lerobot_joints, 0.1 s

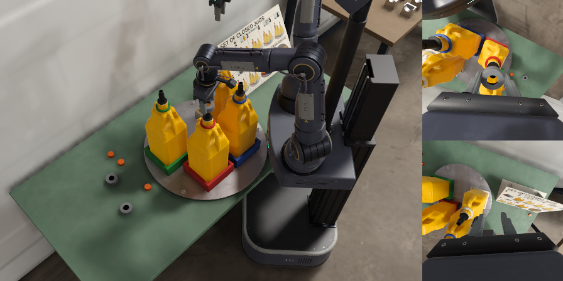R joints 35 3 30 87 -22 89 16, 387 -354 491, 0 0 -100, -36 -93 0, 37. L joints -68 30 -53 92 5 75 172, 414 67 435, -1 0 -100, 42 91 0, 48. Torso joints 573. Base. Camera 346 1067 1620, 3 -58 -81, -100 -5 0
{"right_j1.pos": 34.8, "right_j2.pos": 3.1, "right_j3.pos": 29.9, "right_j4.pos": 87.1, "right_j5.pos": -21.5, "right_j6.pos": 88.6, "right_j7.pos": 16.1, "right_grip.pos": 34, "left_j1.pos": -67.8, "left_j2.pos": 30.0, "left_j3.pos": -52.6, "left_j4.pos": 92.0, "left_j5.pos": 4.7, "left_j6.pos": 75.5, "left_j7.pos": 171.9, "left_grip.pos": 44, "t1.pos": 572.6, "forward.pos": 0.0, "left.pos": 0.0, "turn_left.pos": 0.0}

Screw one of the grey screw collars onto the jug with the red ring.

{"right_j1.pos": 34.8, "right_j2.pos": 3.1, "right_j3.pos": 29.9, "right_j4.pos": 87.1, "right_j5.pos": -21.5, "right_j6.pos": 88.5, "right_j7.pos": 16.1, "right_grip.pos": 34, "left_j1.pos": -71.7, "left_j2.pos": 34.8, "left_j3.pos": -60.5, "left_j4.pos": 95.5, "left_j5.pos": 11.0, "left_j6.pos": 71.4, "left_j7.pos": 170.5, "left_grip.pos": 35, "t1.pos": 573.1, "forward.pos": 0.0, "left.pos": -0.1, "turn_left.pos": 0.0}
